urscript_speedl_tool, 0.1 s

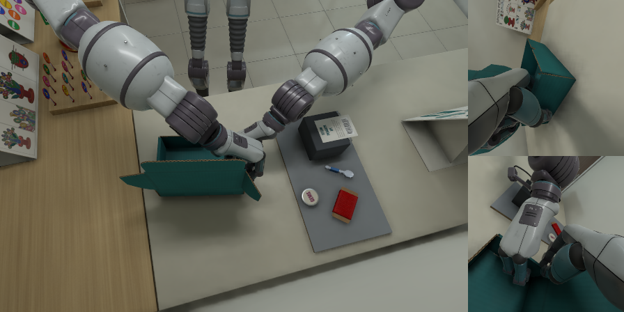R 52 716 264, 2 96 -27, 100 -2 0, 0, tips 20 50 152, 30 64 154, 6 62 154. L 59 780 293, 1 78 -62, 100 0 2, 3, tips 22 -50 153, 30 -74 153, 5 -74 154. Base. Camera 1633, 4 92 40, 100 -4 0

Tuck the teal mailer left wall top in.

speedl(in_tool([0.000, 0.000, 0.000, 0.00, 0.00, 0.00]), a=5) # right
rq_move(255) # right
set_thumb([0.000, 0.000, 0.000]) # right
set_index([0.000, 0.000, 0.000]) # right
set_middle([0.000, 0.000, 0.000]) # right
speedl(in_tool([0.008, -0.019, -0.006, -0.05, 0.00, -0.07]), a=5) # left
rq_move(255) # left
set_thumb([0.000, 0.050, 0.030]) # left
set_index([0.000, -0.030, 0.010]) # left
set_middle([0.000, -0.010, 0.010]) # left
set_base([0.000, 0.000, 0.00])
